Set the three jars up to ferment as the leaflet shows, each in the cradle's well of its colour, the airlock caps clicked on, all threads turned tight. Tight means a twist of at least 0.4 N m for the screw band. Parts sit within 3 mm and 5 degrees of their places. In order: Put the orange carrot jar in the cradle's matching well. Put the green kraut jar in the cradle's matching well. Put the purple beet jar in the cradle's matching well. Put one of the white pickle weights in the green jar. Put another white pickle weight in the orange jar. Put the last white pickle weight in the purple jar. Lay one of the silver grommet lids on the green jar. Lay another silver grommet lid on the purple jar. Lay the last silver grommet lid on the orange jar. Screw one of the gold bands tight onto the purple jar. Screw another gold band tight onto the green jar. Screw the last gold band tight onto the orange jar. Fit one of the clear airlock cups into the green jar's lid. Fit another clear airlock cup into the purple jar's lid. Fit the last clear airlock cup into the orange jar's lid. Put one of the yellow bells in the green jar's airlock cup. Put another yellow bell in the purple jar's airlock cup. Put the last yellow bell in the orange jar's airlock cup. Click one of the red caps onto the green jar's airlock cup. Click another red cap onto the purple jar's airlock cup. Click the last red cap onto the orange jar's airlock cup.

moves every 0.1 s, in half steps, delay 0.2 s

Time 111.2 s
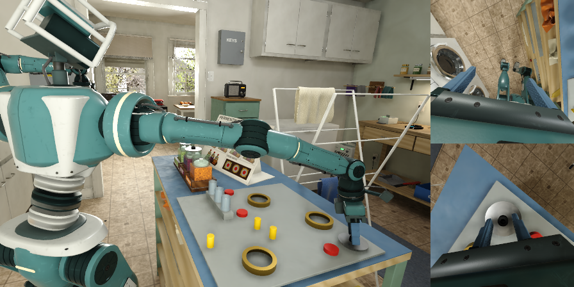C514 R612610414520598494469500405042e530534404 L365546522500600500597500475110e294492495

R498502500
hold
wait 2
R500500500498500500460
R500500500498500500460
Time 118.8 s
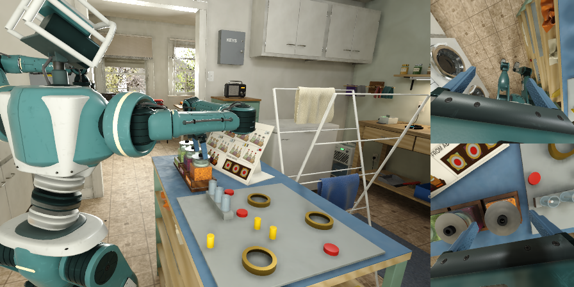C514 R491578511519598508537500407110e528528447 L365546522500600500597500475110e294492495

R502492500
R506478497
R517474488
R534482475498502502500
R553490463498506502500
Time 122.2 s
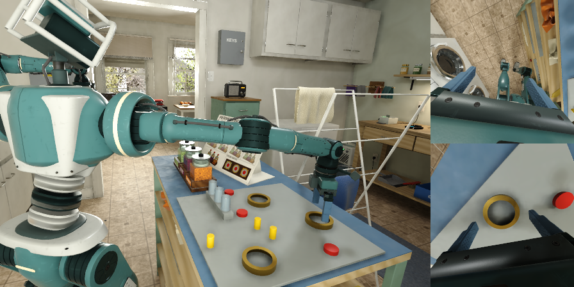C514 R596603441500600500486500401110e531532406 L365546522500600500597500475110e294492496

R502516502
R504532502
R504538504
R504532502
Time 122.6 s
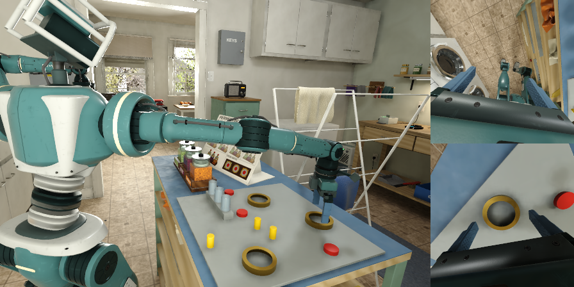C514 R596606441500600500486500401110e531533408 L365546522500600500597500475110e294492496

R502526502
R502518500
R500510500
hold
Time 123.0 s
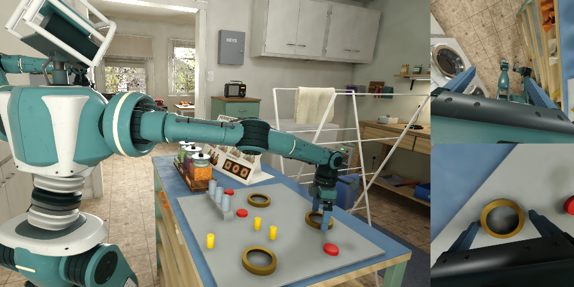C514 R597612441500600500486500401110e531534411 L365546522500600500597500475110e294492496

hold
hold
R500500500500500500460
R500500500500500500460
R500500500500500500460
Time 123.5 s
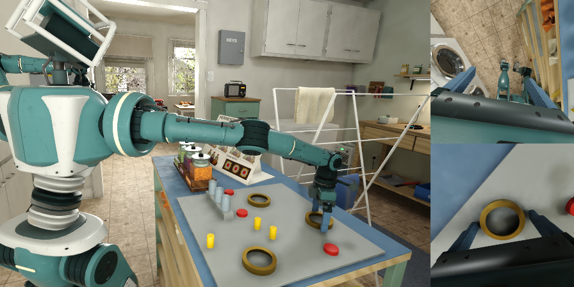C514 R597613441500600500486500401106e531534411 L365546522500600500597500475110e294492496

R500500500500500500460
R500500500500500500460
R500500500500500500490
R496488502500498500490
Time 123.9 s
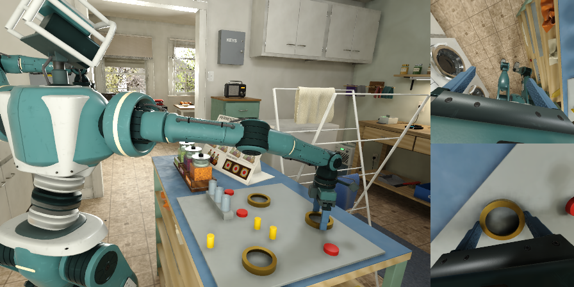C514 R597613441500600500486500401088e531534411 L365546522500600500597500475110e294492496

R491468507500496500490
R478450518500492500500
R457440536500486502500
R437438556500480502500
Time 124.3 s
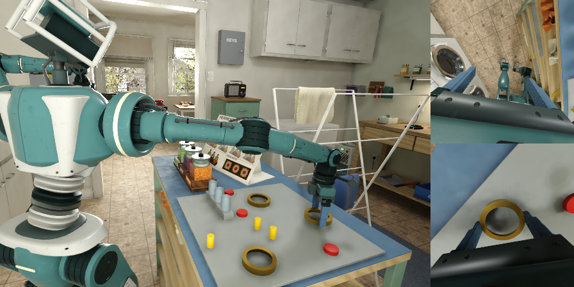C514 R595607443500600500489500401088e531532407 L365546522500600500597500475110e294492496

R422440569500476502500
R413446578500472502500
R407450583500468502500
R405454585500466502500
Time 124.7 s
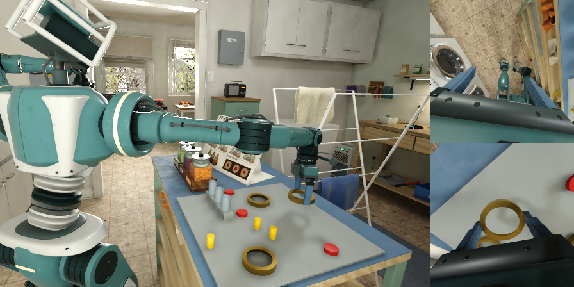C514 R579594456500600500506500400088e529530399 L365546522500600500597500475110e294492496

R406456587500466502500
R406460587500464502500
R406462587500464502500
R404464587500464502500
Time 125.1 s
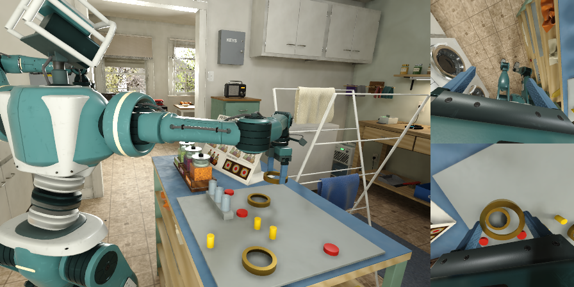C514 R562585472500600500527500404088e530530401 L365546522500600500597500475110e294492496

R404466587500464502500e510492563 Le502500500
R404466587500462500500
R404464587500462500500
R401472585500464502500
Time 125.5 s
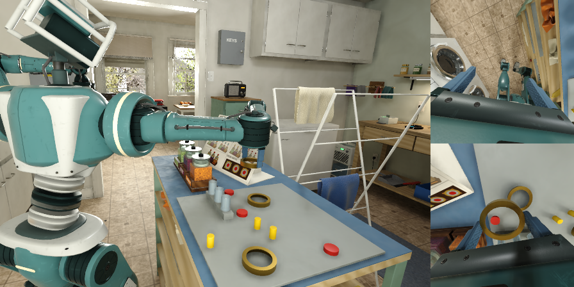C514 R541577490500600500552500415088e532530412 L365546522500600500597500475110e294492496

R404474587500464502500
R404474587500464500500
R402476589500466500500e477476601
R402478589502466500500
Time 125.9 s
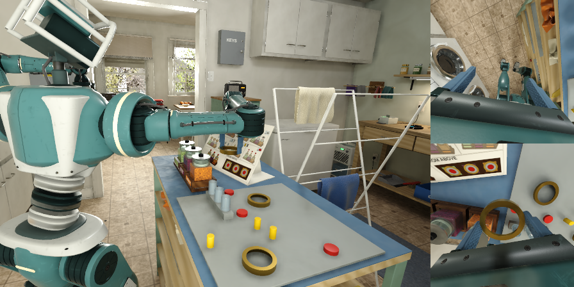C514 R517570510500600500575500434088e530526436 L365546522500600500597500475110e294492495

R404482589502468500500
R403490585500470500500
R407496583500472500500
R418508574502476500500
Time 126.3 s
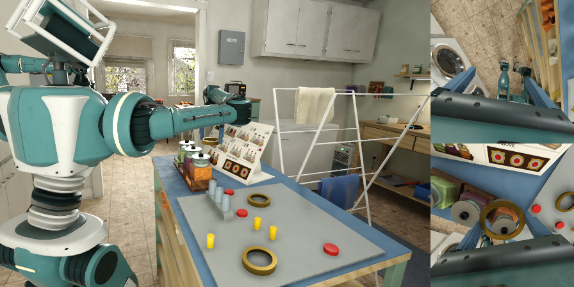C514 R499567526500600500588500452088e525522452 L365546522500600500597500475110e294492495

R435522558502482500500
R457534538502488500500
R482538518502492500500
R497530506
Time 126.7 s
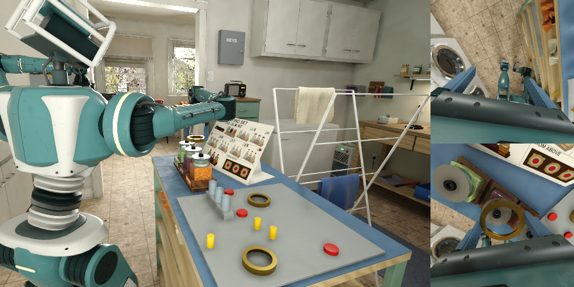C514 R482571541500600499594499467088e513523472 L365546522500600500597500475110e294492495

hold
hold
hold
hold
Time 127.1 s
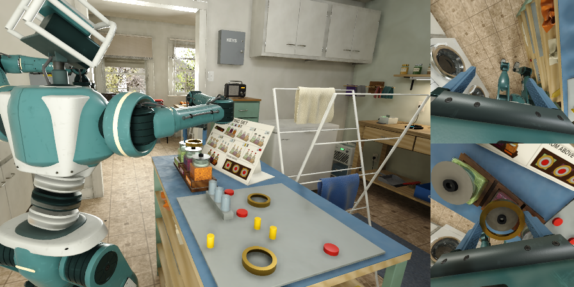C514 R481574542500600500595500469088e512525472 L365546522500600500597500475110e294492495

R500500500
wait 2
R495512494
R491522489
R493528491
R498526496
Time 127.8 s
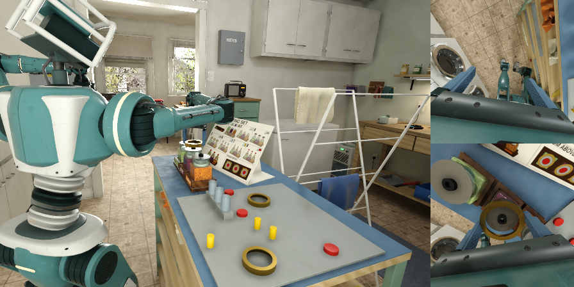C514 R480576541500600500595500469088e513525472 L365546522500600500597500475110e294492495

R500522498
R500516500
hold
R500502500
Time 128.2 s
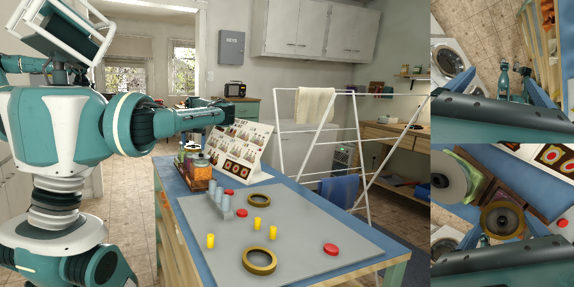C514 R480581540500600500595500469088e513528471 L365546522500600500597500475110e294492495

hold
hold
R500502500498544500500
R500504500498588500500e498496502
R500504500500606498500
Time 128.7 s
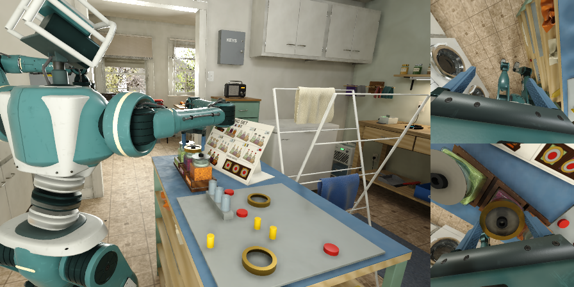C514 R480581540500600500591500458088e513528471 L365546522500600500597500475110e294492495

R500504500500608498500
R500504500498608500500
R500504500498608500500
R500504500498608500500
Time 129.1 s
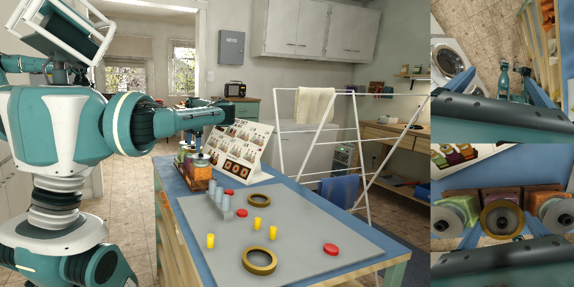C514 R480582540500600501544501410088e513527471 L365546522500600500597500475110e294492496

R500504500498608500500e498496502
R500504500498608500500
R500504500498608500500
R500504500498608500500
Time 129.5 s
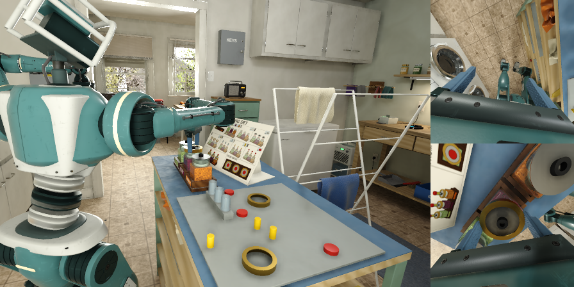C514 R480582540500600501458501409088e513527471 L365546522500600500597500475110e294492496

R500504500498608500500
R500504500498608500500
R500504500498608500500e500496498
R500504500500608500500
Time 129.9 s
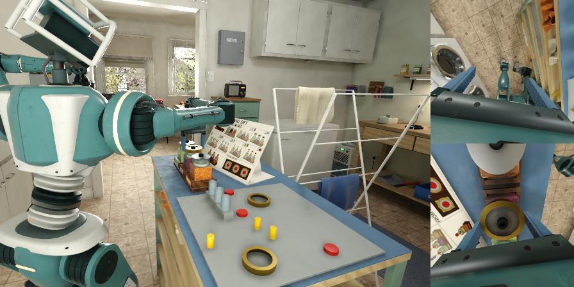C514 R480582540500600500410501457088e513527471 L365546522500600500597500475110e294492496

R500504500500608500500
R502504500500610500500
R502504500500608500500
R502504500500608500500
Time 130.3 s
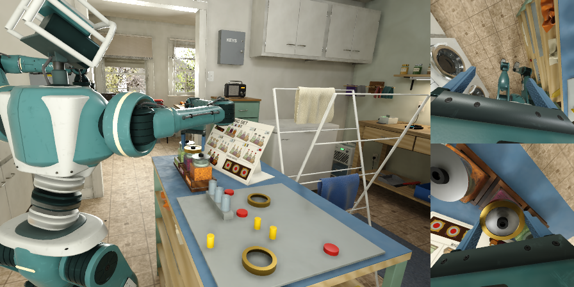C514 R480582540500600500406500534088e513526471 L365546522500600500597500475110e294492495

R502504500500608500500e500494500
R502504500500610500500
R502504500500608500500
R502504500500608500500
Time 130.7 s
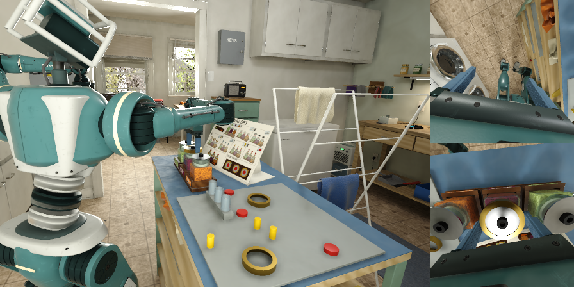C514 R480582540500600500468500595088e513525471 L365546522500600500597500475110e294492495

R502504500500608500500
R502504500500608500500
R502504500500602500500
R502502500500564500500
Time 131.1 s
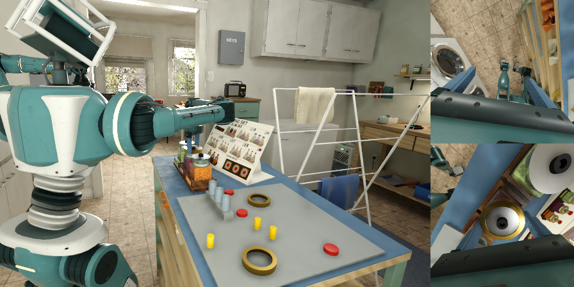C514 R480582540500600500536500593088e513526471 L365546522500600500597500475110e294492495

R502502500500524500500
hold
hold
R502502500500500500512
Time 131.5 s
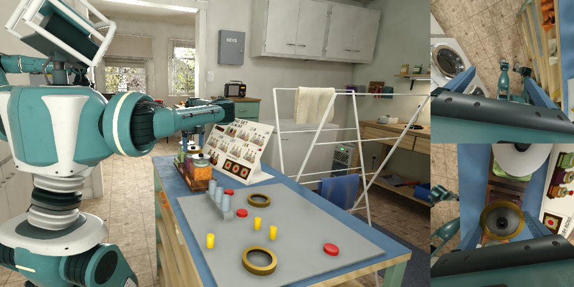C514 R480582540500600500568500573088e513526471 L365546522500600500597500475110e294492495

hold
hold
hold
R498500500500494500500
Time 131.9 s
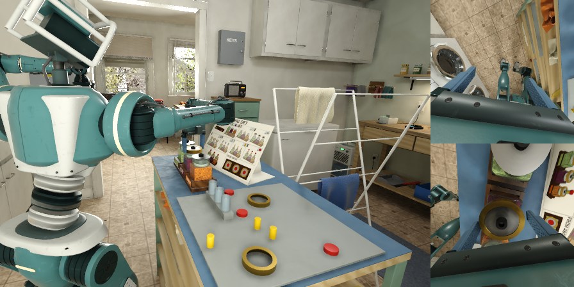C514 R480583540500600500568500573100e513526471 L365546522500600500597500475110e294492495

R500500500500458500500e498494502
R500500500500422500500
R500498500500404500500
R500500500500400500500
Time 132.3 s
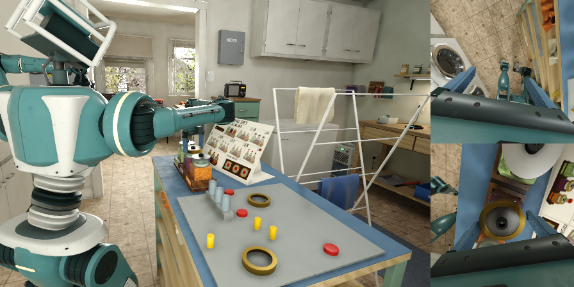C514 R480583540500600500552500585100e513525471 L365546522500600500597500475110e294492495

R500500500500398500500
R500500500500398500500
R500500500500400500500
R500502500500400500500
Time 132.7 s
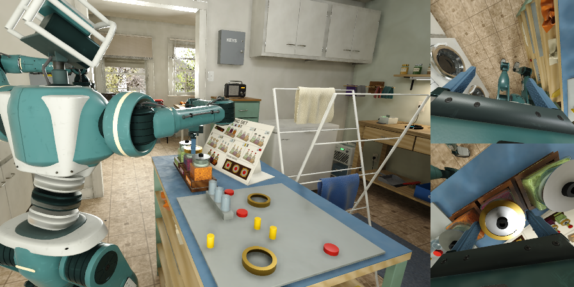C514 R480583540500600500482500598100e513526471 L365546522500600500597500475110e294492495

R500502500500400502500
R500500500500400502500e500496500
R500500500502400500500
R500500500502400500500
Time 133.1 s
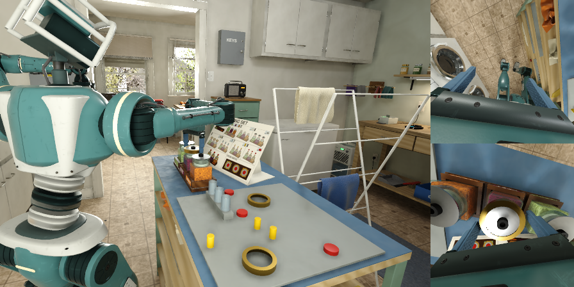C514 R480583540500600500420500560100e513527472 L365546522500600500597500475110e294492495

R500500500500400500500
R500500500500400500500
R500500500500398500500
R500500500500398500500
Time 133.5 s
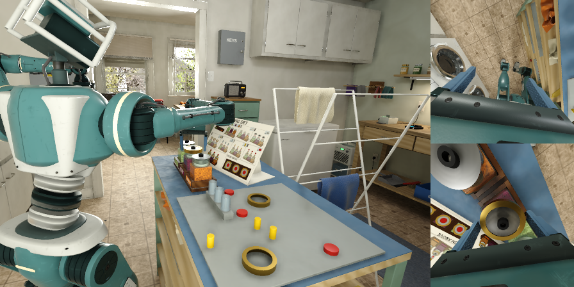C514 R480583540500600500402500482100e513527471 L365546522500600500597500475110e294492495

R500500500500400500500
R500500500500400500500
R500500500500400500500
R500500500500406502500e500494500
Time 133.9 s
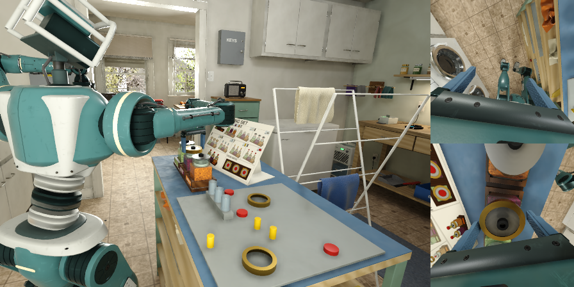C514 R480583540500600500440500420100e513528471 L365546522500600500597500475110e294492495

R500500500500440502500
R502500500500478500500
R500500500
hold
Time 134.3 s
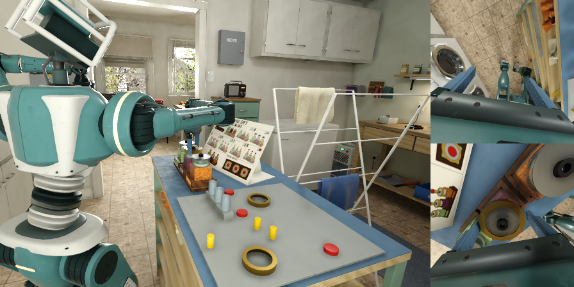C514 R480583540500600500481500402100e513527471 L365546522500600500597500475110e294492495

R500500500500500500460
R500500500500500500460
R500500500500500500460
R500500500500502500460
R500500500500508500490
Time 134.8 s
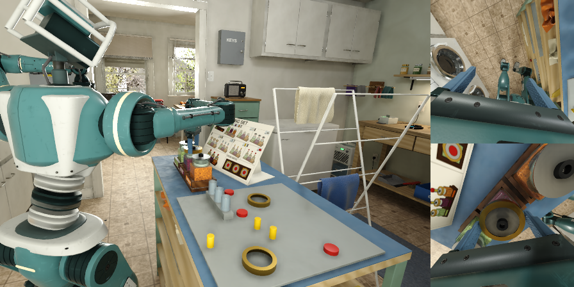C514 R480583540500600500481500402089e513527471 L365546522500600500597500475110e294492495

R500500500500540500490
R500500500500576500490
R500500500500596500500
R500500500500600500500
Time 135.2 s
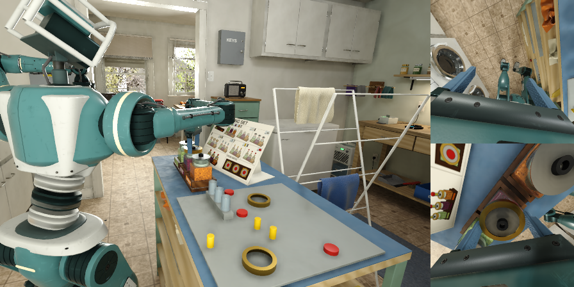C514 R480583540500600500469500405088e513527471 L365546522500600500597500475110e294492495

R500500500500600500500
R500500500500598500500
R500500502498600500500
R500500502498600500500
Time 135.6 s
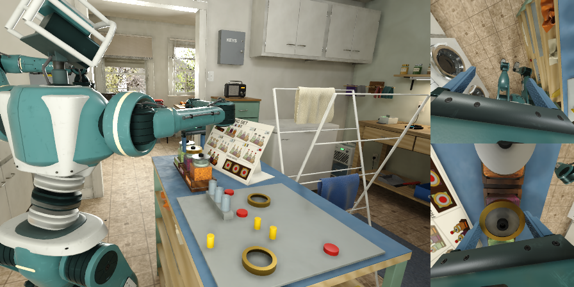C514 R480583540500600500414500448088e514527471 L365546522500600500597500475110e294492495

R502500500500600498500
R502500500500598498500e498492502
R502500500500600500500
R502500500500600500500
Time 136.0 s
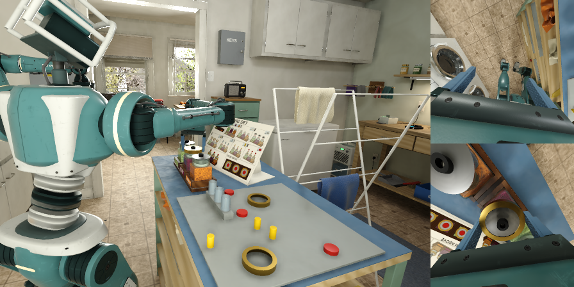C514 R479583540500600500402500518088e513527471 L365546522500600500597500475110e294492495

R502500500500600498500
R502500500498594498500
R502500500498568500500
R502500500500540500500
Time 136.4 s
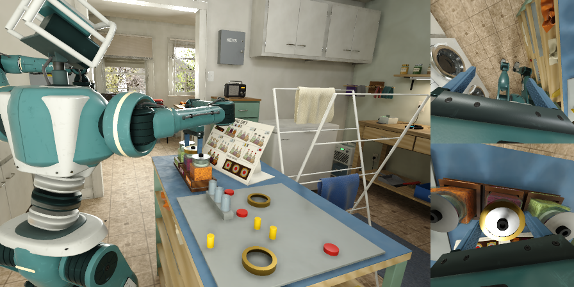C514 R479583540500600500439499579088e513526471 L365546522500600500597500475110e294492495

R502500500500526500500
R502500500498524500500
R502500500498524500500
R502500500500524498500
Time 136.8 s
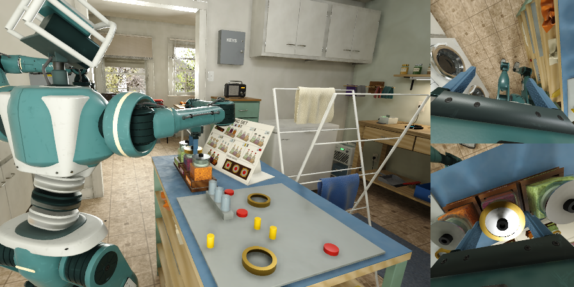C514 R479583540500600500474499597088e513527471 L365546522500600500597500475110e294492495

R502500500500524498500
R502500500498524500500
R504500500498526500500
R504500500498528500500
